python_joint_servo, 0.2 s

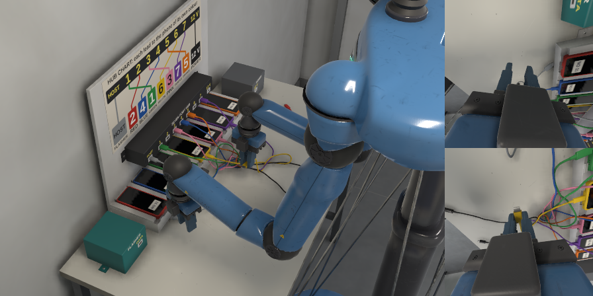R joints -8 -2 112 1 -110 -72, 411 -165 888, 0 1 -100, 99 -16 0, 15. L joints -9 7 100 6 -108 76, 462 134 881, -4 -9 -99, 91 -41 0, 29. Torso joints 737. Base. Camera -89 1055 2106, 33 -68 -66, -90 -44 1
right.servo_j([-0.145, -0.037, 1.956, 0.010, -1.919, -1.261])
right.gripper.move(0.015)
left.servo_j([-0.155, 0.122, 1.748, 0.103, -1.892, 1.335])
left.gripper.move(0.029)
torso.move(0.737)
base.move(0.000, 0.000, 0.000)

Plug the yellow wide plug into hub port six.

right.servo_j([-0.068, 0.064, 1.892, 0.001, -1.953, -1.053])
right.gripper.move(0.000)
left.servo_j([-0.245, 0.185, 1.653, 0.013, -1.845, 1.196])
